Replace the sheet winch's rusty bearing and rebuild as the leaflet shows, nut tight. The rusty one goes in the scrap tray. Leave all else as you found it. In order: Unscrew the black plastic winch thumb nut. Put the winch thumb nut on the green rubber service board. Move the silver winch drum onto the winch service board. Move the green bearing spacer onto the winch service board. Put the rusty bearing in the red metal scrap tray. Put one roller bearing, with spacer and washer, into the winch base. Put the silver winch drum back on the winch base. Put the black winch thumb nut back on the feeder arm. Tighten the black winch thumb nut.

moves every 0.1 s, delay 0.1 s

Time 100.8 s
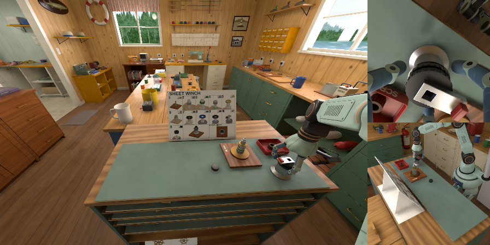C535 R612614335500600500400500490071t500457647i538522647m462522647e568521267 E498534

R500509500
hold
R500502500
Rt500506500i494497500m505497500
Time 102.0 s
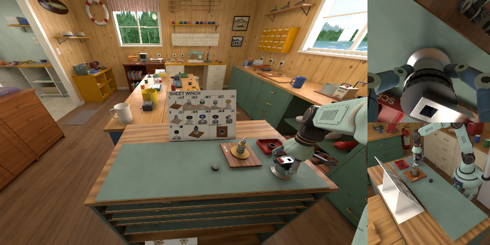C535 R612616335500600500400500490048t500469646i528516647m472516647e568521267 E498534

Ri479488491
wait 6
R500494500
R500489500
R500482500
R499477499
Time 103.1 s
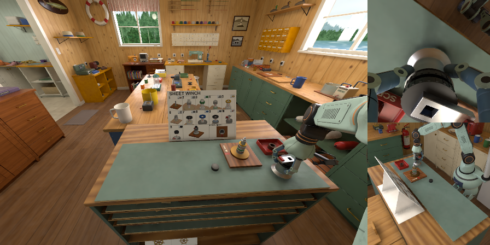C535 R612613335500600500400500490048t500469646i528516647m472516647e568521266 E498534

R499465499
R500456500
R500452500
R498450501
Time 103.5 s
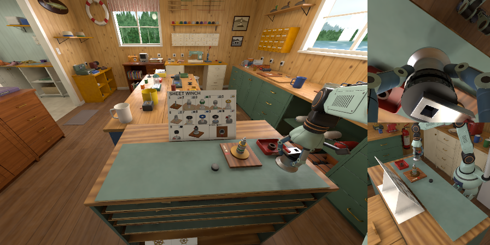C535 R612596335500600500400500490048t500469646i528516647m472516647e566519263 E498534

R488455507
R478463514
R469475521
R464485524500501500500
